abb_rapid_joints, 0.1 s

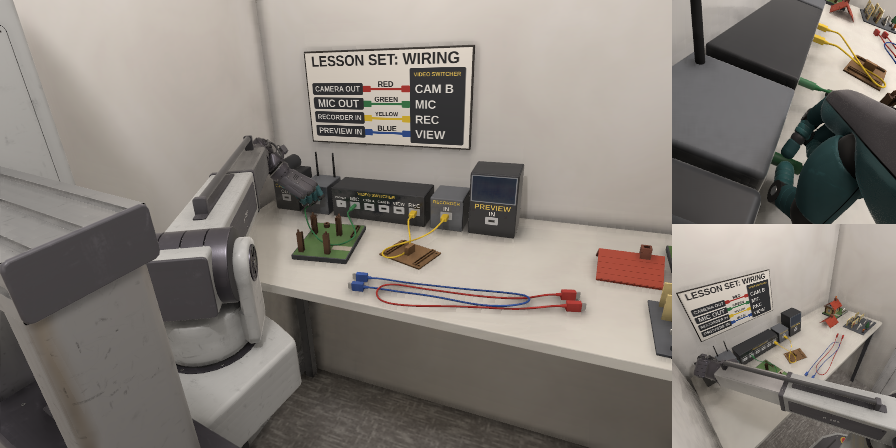R joints -35 87 246 -42 -92 129, 732 315 39, 36 2 -93, 7 -100 0, 0, tips 16 38 103, 19 58 105, 7 33 70, -8 29 64, -17 31 56. Torso joints 580. Base. Camera -312 -535 596, 73 54 -43, 56 -82 -8
MoveAbsJ [-35.4,86.8,245.8,-41.6,-91.9,128.9], vmax, fine, tool0;
g_MoveTo 0.0;
Set_thumb [16.4,38.4,103.2];
Set_index [18.7,57.9,105.1];
Set_middle [6.8,32.6,69.7];
Set_ring [-8.1,28.6,64.1];
Set_little [-17.1,31.0,56.5];
Set_torso [580.0];
Set_base [0.0,0.0,0.0];

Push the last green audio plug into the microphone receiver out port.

MoveAbsJ [-35.3,86.8,253.1,-41.5,-91.6,128.7], vmax, fine, tool0;
Set_thumb [20.6,57.6,88.1];
Set_index [23.5,38.1,89.3];
Set_middle [6.7,32.3,70.3];
Set_ring [-7.7,28.9,63.0];
Set_little [-16.5,31.0,57.2];
